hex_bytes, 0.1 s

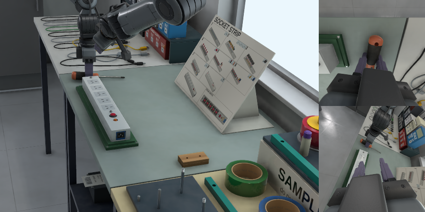R -149 556 1562, -20 59 78, 67 -50 55, 46. L -231 769 1791, 0 100 0, -16 0 99, 31. Base. Camera 786, 2 44 90, 100 -5 0

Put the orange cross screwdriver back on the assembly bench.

800800800800800800840800800800800800800C70800800800
